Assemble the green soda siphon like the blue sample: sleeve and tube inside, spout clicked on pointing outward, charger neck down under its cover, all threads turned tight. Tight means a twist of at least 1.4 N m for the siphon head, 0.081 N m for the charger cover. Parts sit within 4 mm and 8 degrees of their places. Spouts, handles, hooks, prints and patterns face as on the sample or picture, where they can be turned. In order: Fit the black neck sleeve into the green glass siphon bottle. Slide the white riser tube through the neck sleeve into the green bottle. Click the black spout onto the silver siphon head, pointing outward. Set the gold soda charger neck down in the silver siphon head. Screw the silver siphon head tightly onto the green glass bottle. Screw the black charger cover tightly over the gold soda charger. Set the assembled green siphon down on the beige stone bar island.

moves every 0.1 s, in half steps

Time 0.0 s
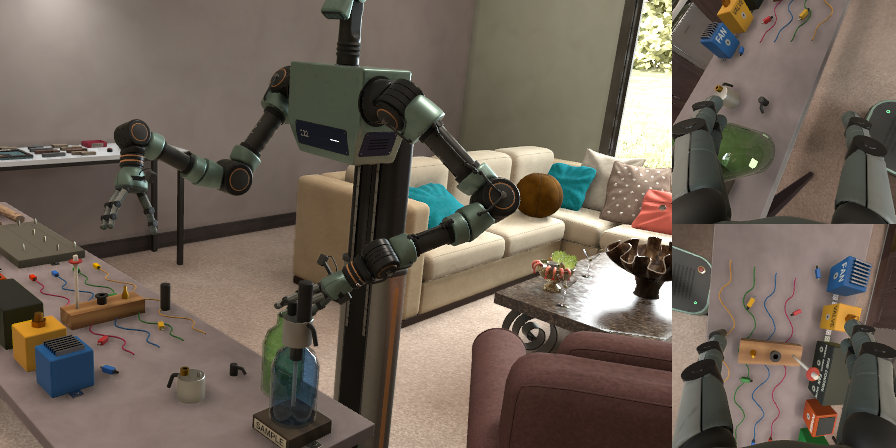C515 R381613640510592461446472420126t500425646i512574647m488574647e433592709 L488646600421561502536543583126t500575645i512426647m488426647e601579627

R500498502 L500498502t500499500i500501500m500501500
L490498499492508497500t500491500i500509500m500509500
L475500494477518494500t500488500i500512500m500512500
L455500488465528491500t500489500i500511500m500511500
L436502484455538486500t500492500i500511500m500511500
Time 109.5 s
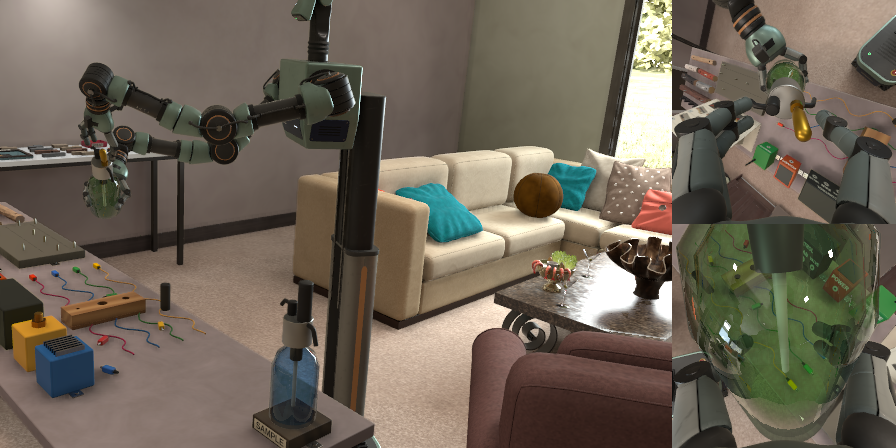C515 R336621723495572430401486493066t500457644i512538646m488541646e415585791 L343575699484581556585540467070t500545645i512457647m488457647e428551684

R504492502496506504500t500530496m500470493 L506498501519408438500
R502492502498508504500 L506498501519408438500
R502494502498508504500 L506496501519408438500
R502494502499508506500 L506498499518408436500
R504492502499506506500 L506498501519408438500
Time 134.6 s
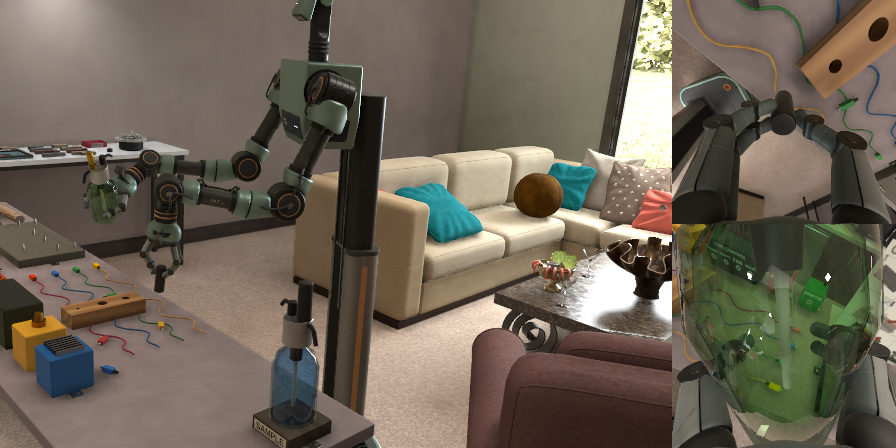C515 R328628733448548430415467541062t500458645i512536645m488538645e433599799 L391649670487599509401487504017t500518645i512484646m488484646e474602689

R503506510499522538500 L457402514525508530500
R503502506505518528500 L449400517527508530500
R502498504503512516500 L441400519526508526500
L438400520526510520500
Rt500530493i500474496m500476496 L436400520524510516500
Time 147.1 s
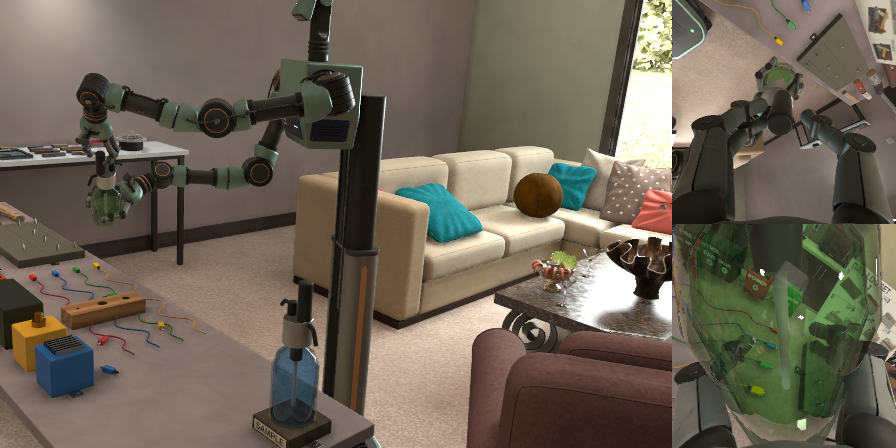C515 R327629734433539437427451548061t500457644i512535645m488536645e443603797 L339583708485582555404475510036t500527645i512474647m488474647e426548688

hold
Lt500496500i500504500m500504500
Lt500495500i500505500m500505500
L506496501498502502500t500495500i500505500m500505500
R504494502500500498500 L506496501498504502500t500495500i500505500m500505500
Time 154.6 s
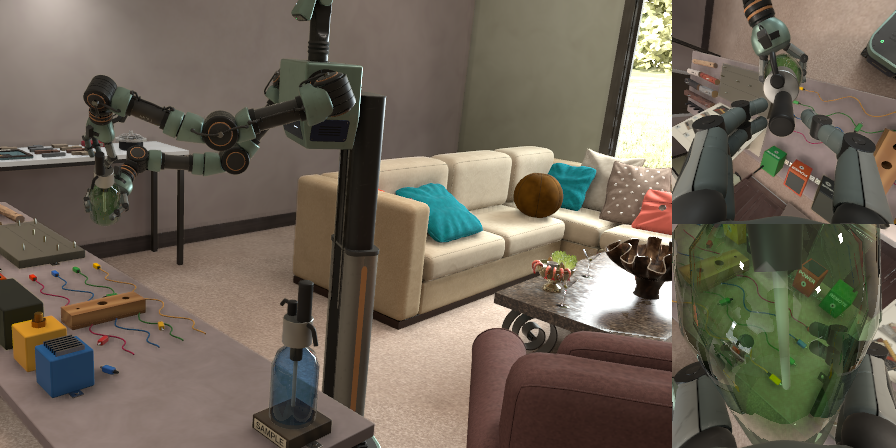C515 R329630734472557423405471513061t500457644i512535645m488536645e422594802 L340584708480582554581545463037t500528646i512474647m488474646e429556690

R502492500497512508500 L504496504521408440500
R504494502497512508500 L504496502521408440500
R504494502497512508500 L504494502521406438500
R504494500499512506500 L504494502521410440500
R502492500499512506500 L504496502521410442500
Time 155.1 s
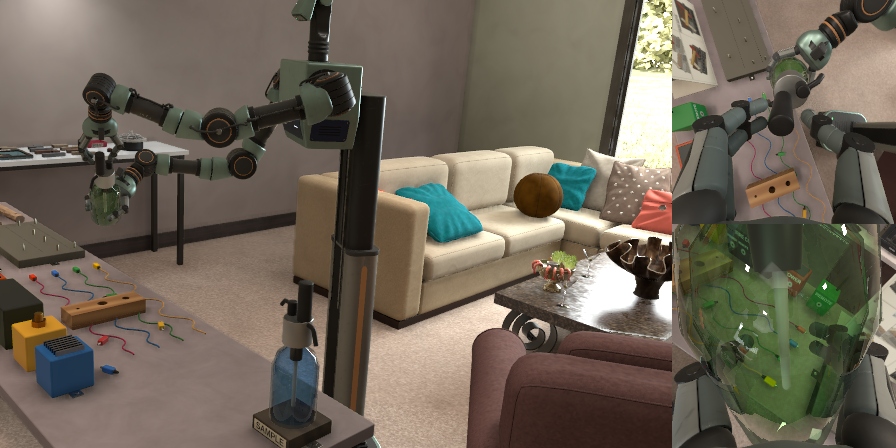C515 R329630734459553426410464524061t500457644i512535645m488536645e429598802 L340583709481583553589492545037t500528646i512474647m488474646e428554690

R502492500497512508500 L504498500521408440500
R504494502497512508500 L504498500519408440500
R504494502497512508500 L504494500519408440500
R504494502497512506500 L506496501521410442500
R504494500497512506500 L506496499521408440500
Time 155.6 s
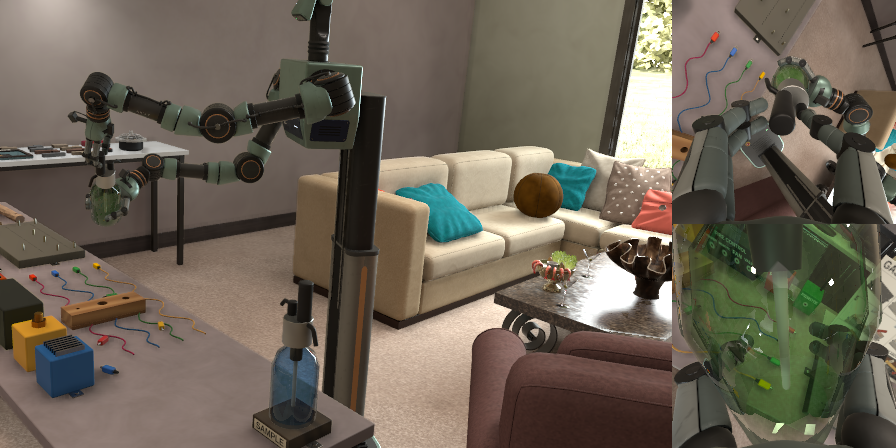C515 R328630734447547429416458535061t500457644i512535645m488536645e435601801 L339583709483583553511449585037t500528646i512474647m488474646e427551690

R504494500497512506500 L506498499521406440500
R502492500499512508500 L504496498521406440500
R502492502499512508500 L506498497521408440500
R504494500497512506500 L506496499519410440500
R504494502497512506500 L506500499519412442500
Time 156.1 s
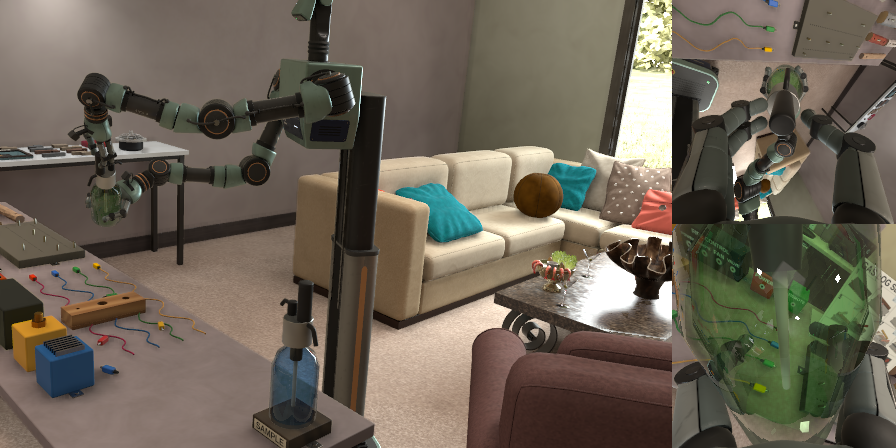C515 R328629734437541435424453545061t500457644i512535645m488536645e440602798 L339583708485583554421457544037t500528646i512474647m488474646e426548689

R504494502497510506500 L506498499516426452500
R504494502498506504500 L508498499513442463500
L508496501508466479500
R504494502500502500500
hold
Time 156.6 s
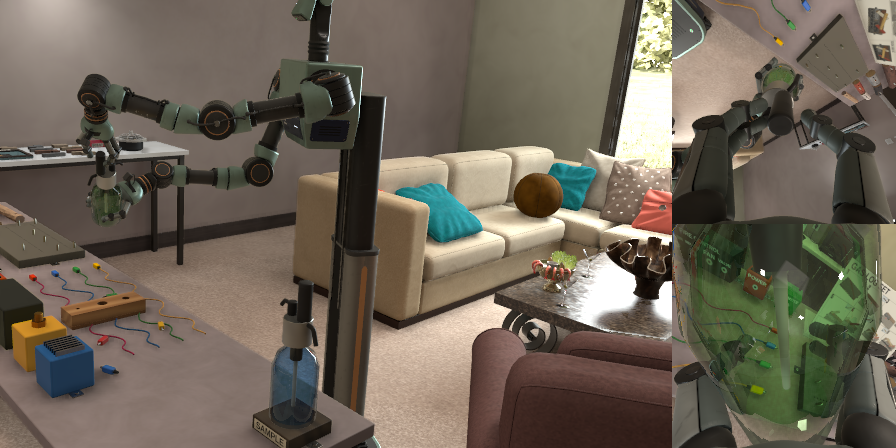C515 R328629734432539437427451548061t500457644i512535645m488536645e443603797 L339583708484582555404475510037t500528646i512474647m488474646e427549689

hold
Lt500495500i500504500m500504500
R502494500 L506498499498504502500t500494500i500505500
Lt500494500i500505500m500504500
R504494500500498498500 L508496501500504502500t500494500i500505500m500504500
L508496501t500494500i500505500m500504500
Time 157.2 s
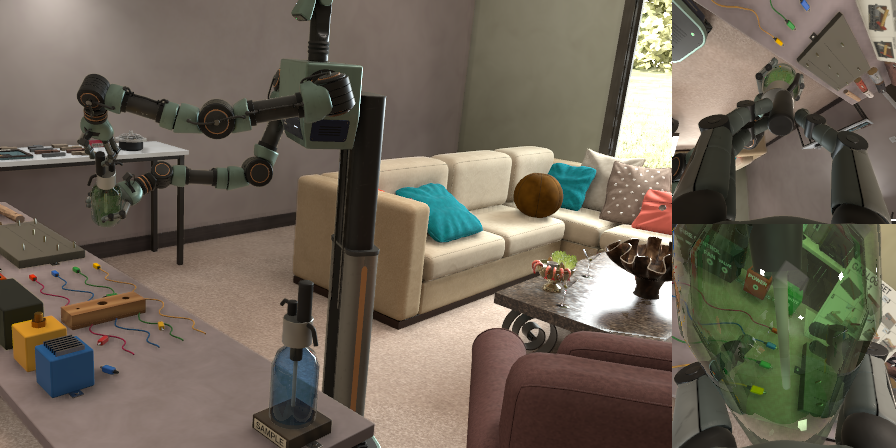C515 R327629734433539437427451548061t500457644i512535645m488536645e443603797 L339584708485582555404474513023t500520646i512480647m488479646e426548689

R504494502 L508496501498502502500t500494500i500505500m500504500
L506496501498502504500t500499500i500501500m500504501
R504494502500500498500 L506496501499506506500m500501500
R504494502500498496500 L506496501495524514500t500486494i500511496m500508497
R504494502500494496500 L506496501490544527500t500474487i500520492m500517493
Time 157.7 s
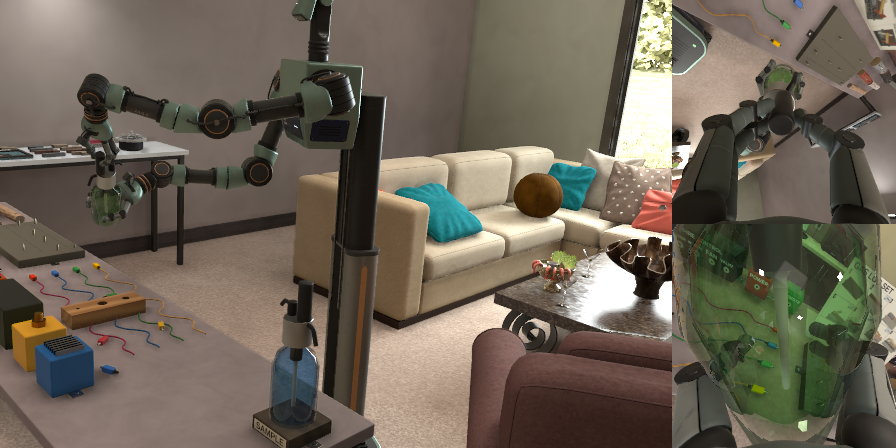C515 R328629734434540436426452547061t500457644i512535645m488536645e442603798 L339583708485582555409466526017t500517646i512483647m488482646e426548689

R504494502501492494500 L506496501486564543500t500472486i500521491m500519492
R504494502501490492500 L508496501483578554500t500476488i500519492m500517493
R504494502501488490500 L508496503481586556500t500474487i500521491m500520492
R504494502501488490500 L508496503479590558500t500473485i500523490m500521491
R504494502501488492500 L508496501481588558500t500470483i500525489m500523490
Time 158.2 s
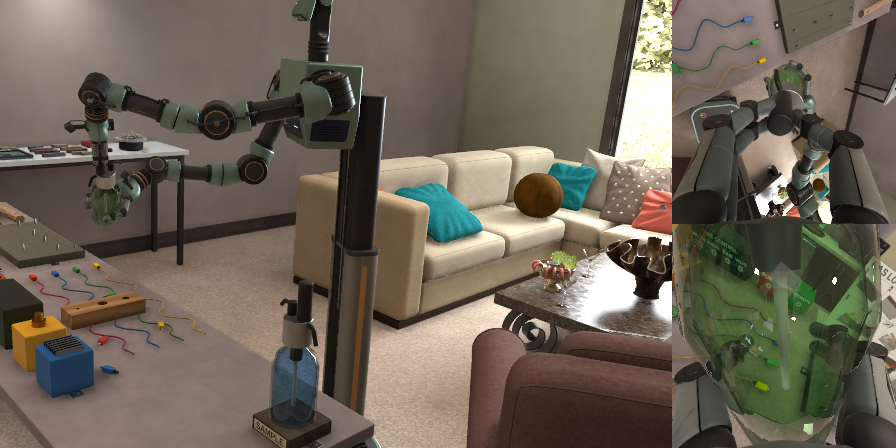C515 R328630734443545431419456538061t500457644i512535645m488536645e438602799 L339583709484584553475445580016t500515645i512483646m488482646e427549690

R504494502501488490500 L508496501481590560500t500469482i500526488m500524489
R506494501501488490500 L508496501481588560500
R504492502501488492500 L510494501479590560500
R506494501501488492500 L510496501479590558500
R506494501501488492500 L508496499481590558500
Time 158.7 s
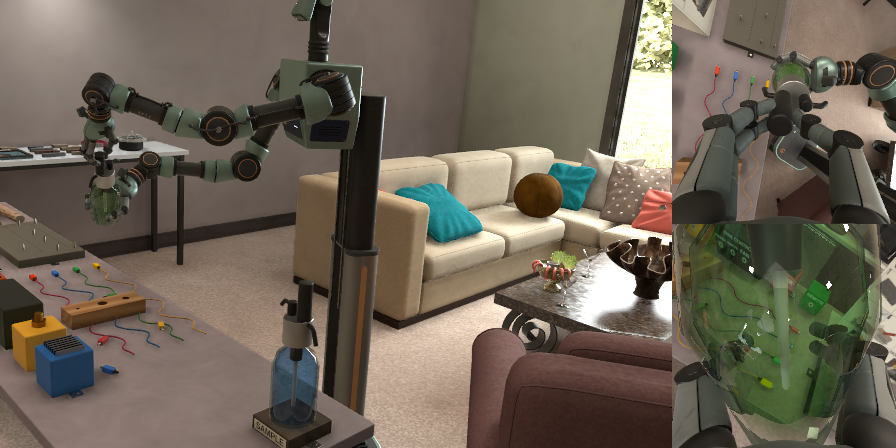C515 R328630734455551427412461528061t500457644i512535645m488536645e432599801 L339583709482584552567472569015t500515645i512483646m488482646e428553691

R506494501501488490500 L508498499481590560500
R504496502503488492500 L508498499481588558500
R504494502503488492500 L508496499479588558500
R506494501501488492500 L508496499479592560500
R506494501501488492500 L508496499481590558500
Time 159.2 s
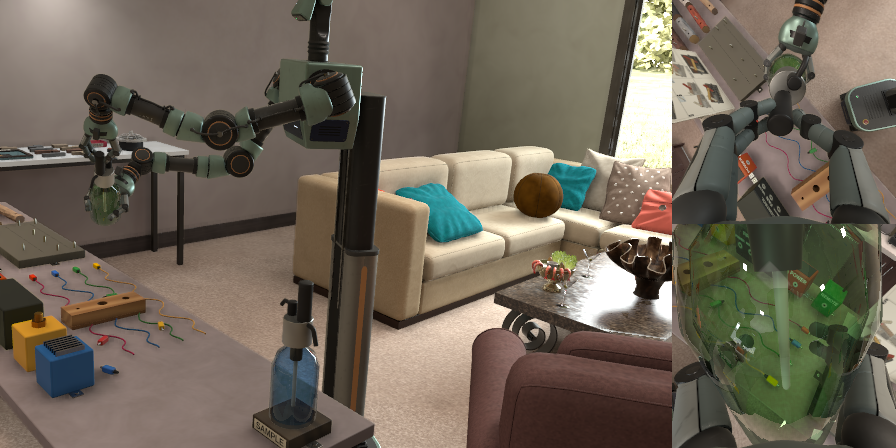C515 R329630734467555424407468517061t500457644i512535645m488536645e426596802 L340584709480582553596526496015t500515645i512483646m488482646e429556691

R504494502503488492500 L506498497481590558500
R504494502503488492500 L506498497479590560500
R504494502503488494500 L506498497481586556500
R506494501501490494500 L506496499484572548500
R504492502502494496500 L506494499487556537500
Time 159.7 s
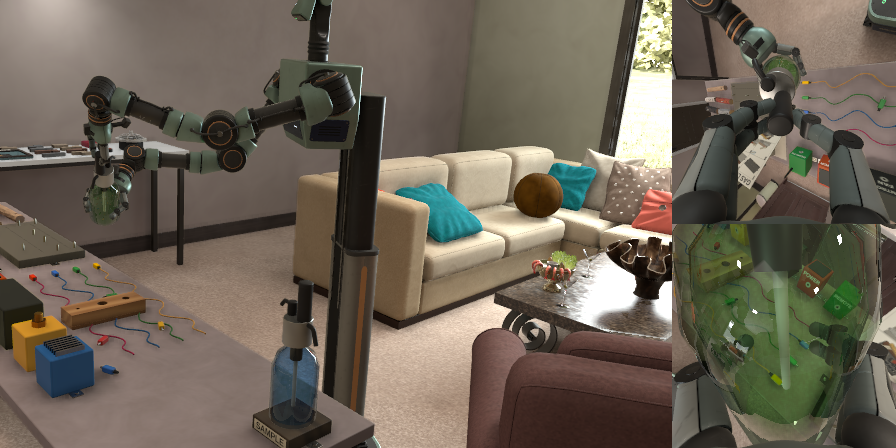C515 R329630734478558422404473508061t500457644i512535645m488536645e420592802 L340584708480581555551557435015t500515645i512483646m488482646e429555690

R506494501502496498500 L508496499492532521500
hold
hold
R504494502
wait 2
L504494500
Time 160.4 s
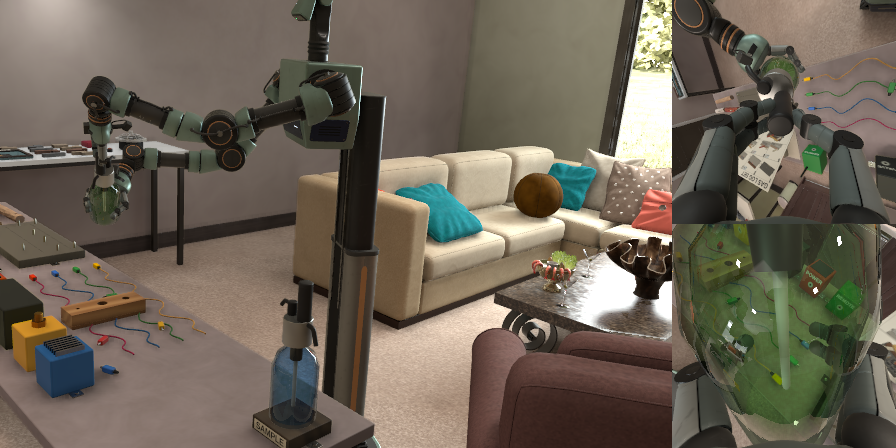C515 R330630734479559422404474506061t500457644i512535645m488536645e419591802 L340584708481581555536558427015t500515645i512483646m488482646e429555689

hold
Ri500477497m500478496
hold
hold
R504494502502498498500i500475496 L506496497497516510500
R504494502502496496500 L506496497492532523500
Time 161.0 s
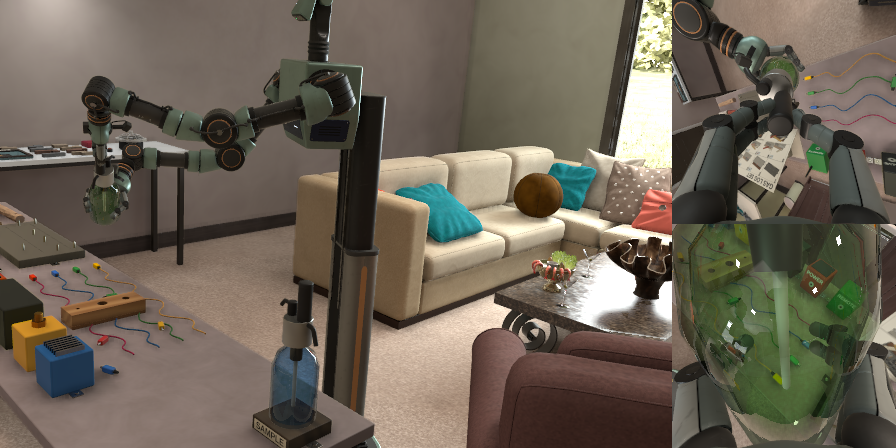C515 R330630734481559422403475505061t500457644i512535646m488536645e419591801 L339584708481581556527559424015t500515645i512483646m488482646e428554689

R504494502502494496500 L506496497489546531500
R504496502502492496500 L506496499487554535500
R504494502502494496500 L506494499489550533500
R504494502502494496500 L506496499490542527500
L506496499495524516500
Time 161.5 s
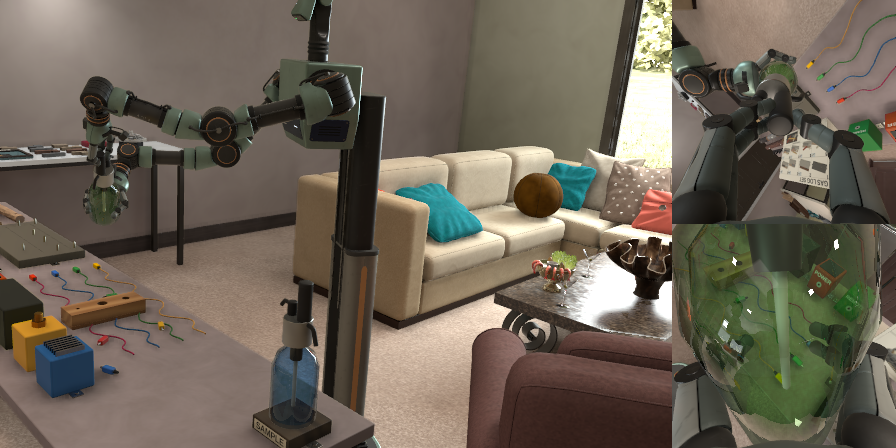C515 R330630734487561422402479499061t500457644i512535646m488536645e415588801 L339584708482581556481553417015t500515645i512483646m488482646e428553689

R504492502
Lt500470483m500525488
Ri500477496
L508496499498502502500
R504494502502498498500i500476496 L506496499495516510500
R504494502502496496500 L506496499492532521500
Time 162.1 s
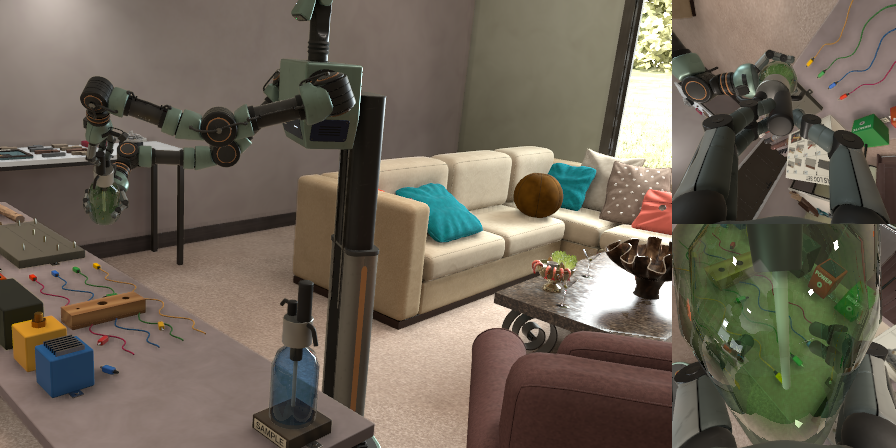C515 R330630734488561422402479498061t500457644i512535645m488536645e414587801 L339584708482581556471550418015t500515645i512483646m488482646e428553689

R504494502502494496500 L506494499491546531500
R504494502502494496500 L506496499489554535500
R504494502502494496500 L506494499489550533500
R506494501502494496500 L506494499491540529500
L506494499493524517500
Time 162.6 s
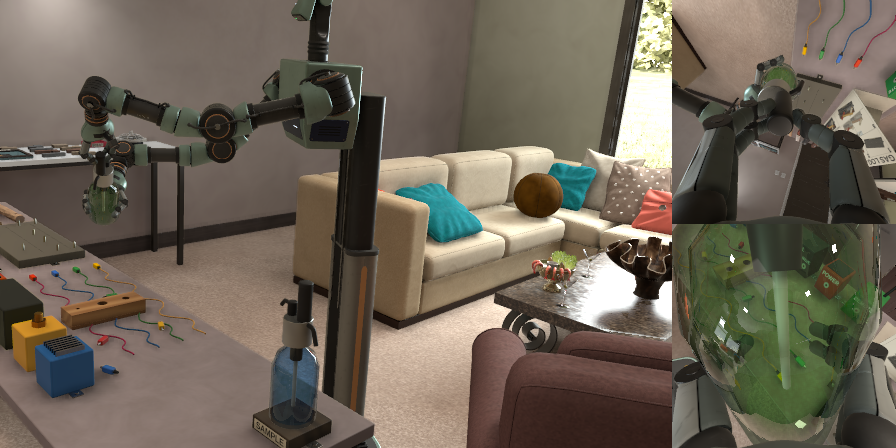C515 R330630734494562422402482493061t500457644i512535645m488536645e411584800 L339584708483581556429529436015t500515645i512483646m488483646e427551688

R506494503
hold
R506494501502498496500
hold
R504494502
hold
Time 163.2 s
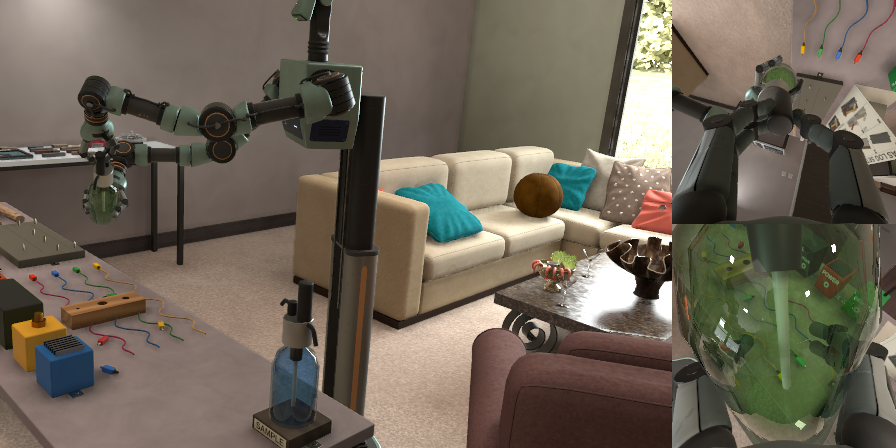C515 R330630734494562422402482494061t500457644i512535645m488536645e411584800 L339584708483581556427528438015t500515645i512483646m488483646e427550688

hold
Lt500476488i500520491m500519492
Lt500492497i500507498m500507498
Lt500501500i500499500m500499500
Lt500502500i500498500m500498500
Lt500502500i500498500m500496500
L508496499500502502500t500503500i500497500m500495500
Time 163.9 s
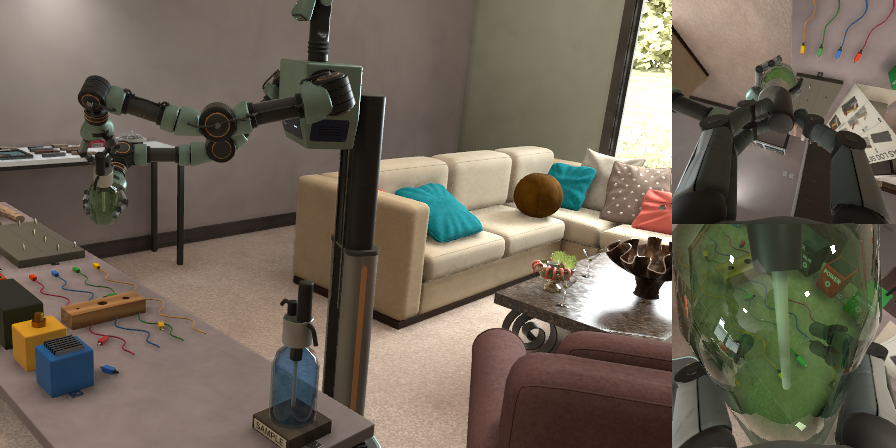C515 R330630734495563422402483493061t500457644i512535645m488536645e411584800 L339584708483581556426527438021t500519646i512480647m488481646e427550688

Lt500510499i500492499m500489500
L508498501m500492500
Lt500506500i500495500m500496501
hold
hold
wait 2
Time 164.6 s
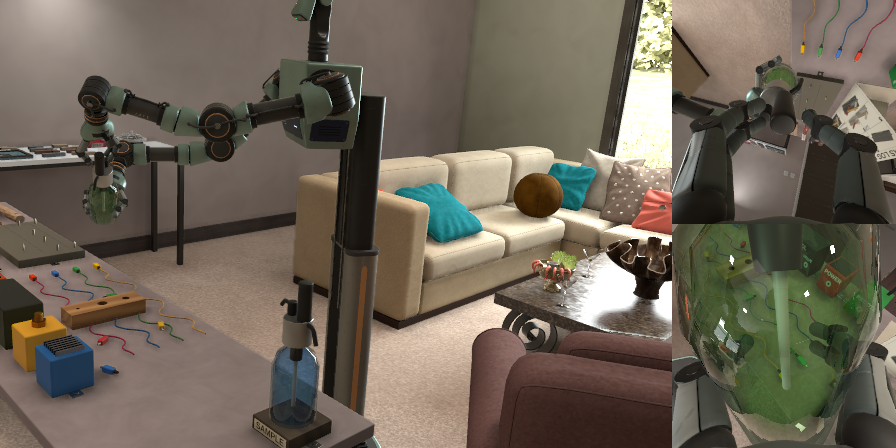C515 R330630734495563422402483492061t500457644i512535645m488536645e410583800 L339584708483581556425527439039t500529645i512472647m488472647e427550688

R506492501500500502500
hold
L508496501
hold
L508498501
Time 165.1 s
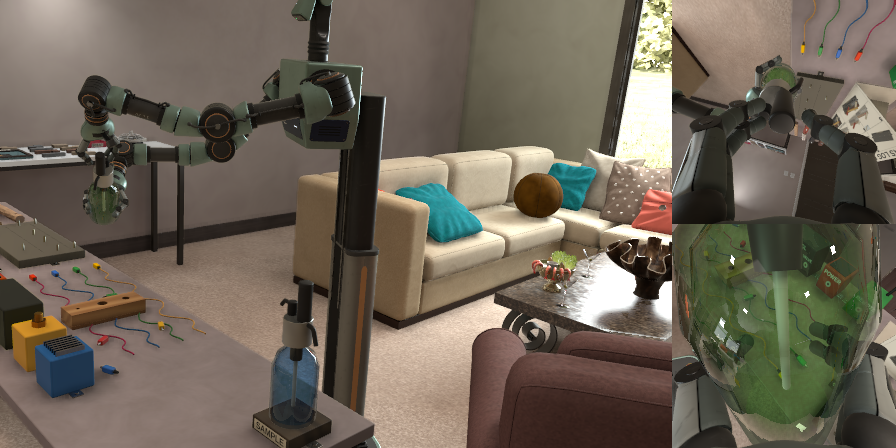C515 R330630734495563422402483492061t500457644i512535645m488536645e411584800 L339584708483581556425527439039t500529646i512472647m488472647e427551688

hold
hold
L511484491
R508494501 L514472481
R526502502498492500500 L521466466498498504500
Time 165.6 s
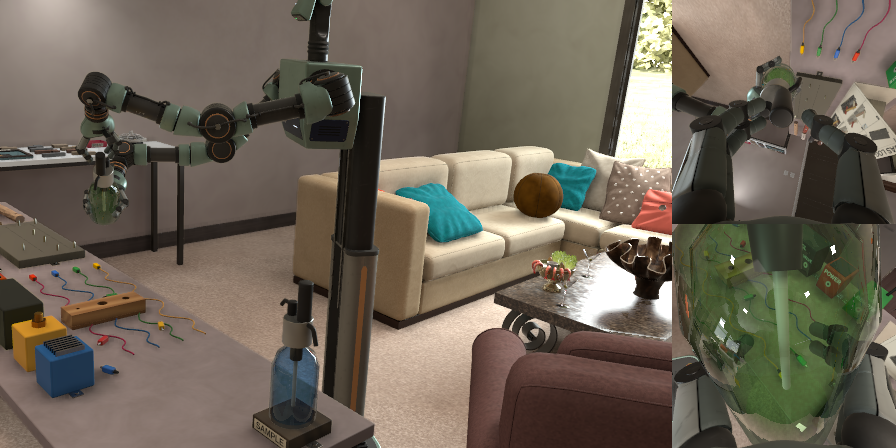C515 R331630734495563422402482492061t500457644i512535645m488536645e411584800 L340581705483581556425526439039t500529646i512472647m488472647e427551687

R550510501494484503500 L528466453499498506500
R575520505486482505500 L536482436497496510500
R591526504476484506500 L542498426493492515500
R603532505466492503500 L553522423491490517500
R611532504456500500500 L561542422488488521500
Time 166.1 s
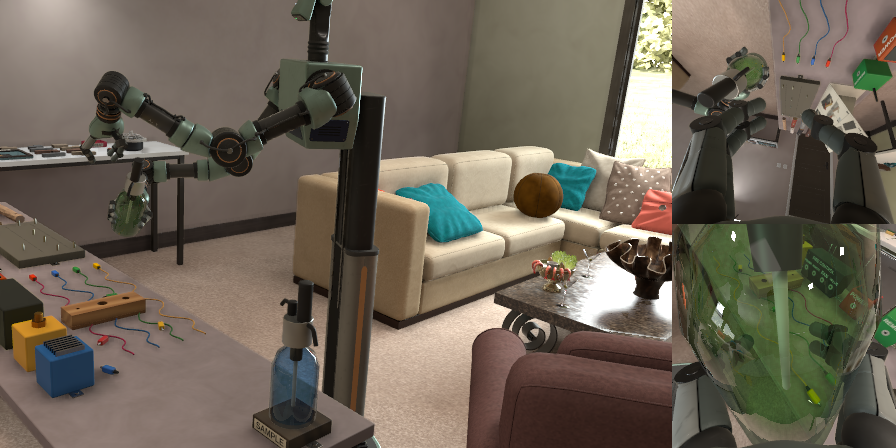C515 R352638734503546411404476485061t500457644i512535645m488536645e425596806 L349581686469581549427513433039t500529646i512472647m488472647e435565680

R609530502453510494500 L568556428486486521500
R600526501453516488500 L572560435482484518500
R586522500459516486500 L579564443479486516500
R562514500471514487500 L584562448477488514500
R534506501485508489500i500477496 L586564452475488512500
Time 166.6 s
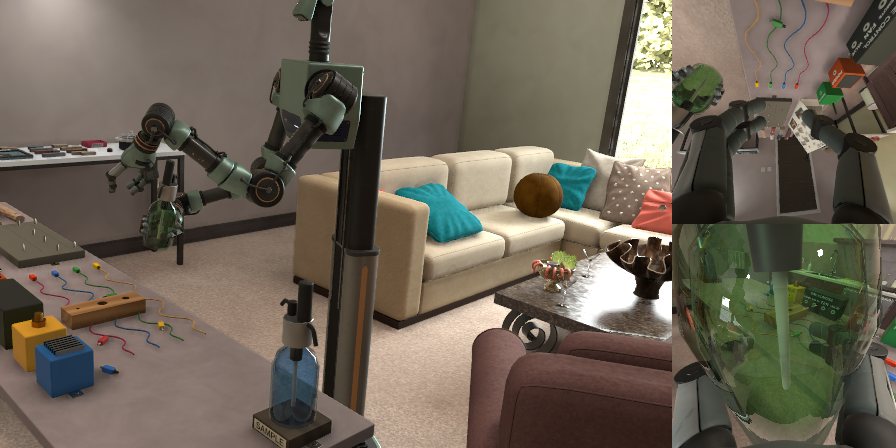C515 R374644734493512401402482505061t500457644i512535645m488536645e448606812 L369598670450582529436488424039t500529646i512472647m488472647e460590674

R512498501 L589562458475488508500
L589562462472488506500
L591560462470490505500
L593558462468490503500
L593556460466490501500
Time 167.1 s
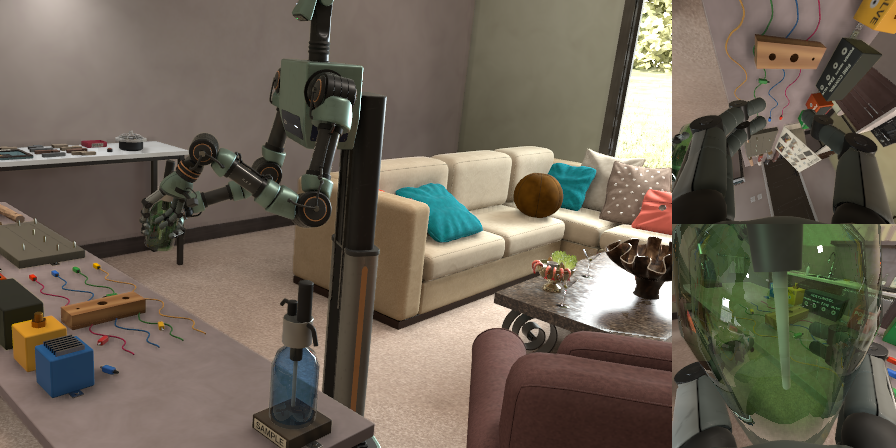C515 R374644734493511401401484505061t500457644i512535645m488536645e449606812 L393615658444583501445464424039t500529646i512472647m488472647e492602671

L587552458466492499500
L579548459468494499500
L563540464472496499500
L547530470478498498500
L525514484488498497500
